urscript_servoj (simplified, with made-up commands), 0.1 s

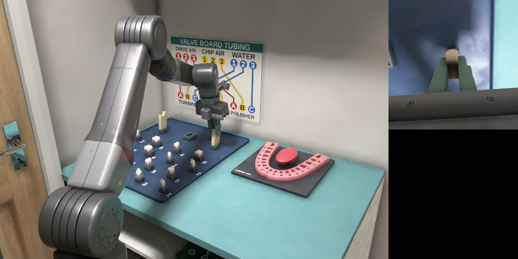R joints -19 55 56 -5 58 22, 738 142 71, 21 -1 -98, -3 -100 0, 13. Torso joints 453. Base. Camera -256 -512 595, 73 55 -40, 59 -81 -4
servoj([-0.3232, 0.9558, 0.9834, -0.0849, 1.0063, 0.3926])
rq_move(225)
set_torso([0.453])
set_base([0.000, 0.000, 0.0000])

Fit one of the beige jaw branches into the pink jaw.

servoj([-0.3234, 0.9458, 0.9782, -0.0843, 1.0215, 0.3913])
rq_move(255)
set_base([0.000, 0.000, -0.0004])
